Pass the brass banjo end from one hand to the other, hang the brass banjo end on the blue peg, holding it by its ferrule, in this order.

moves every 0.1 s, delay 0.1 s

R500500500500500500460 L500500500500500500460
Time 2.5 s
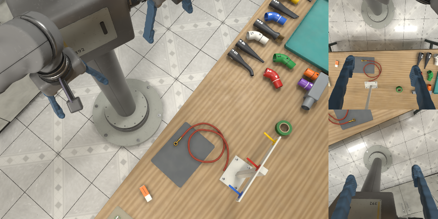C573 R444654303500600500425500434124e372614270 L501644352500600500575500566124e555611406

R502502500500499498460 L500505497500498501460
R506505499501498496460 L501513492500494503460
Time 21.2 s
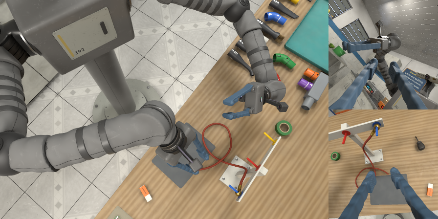C573 R523686263547584475440510421034e411641265 L544678302426449457496438579027e565699408

done
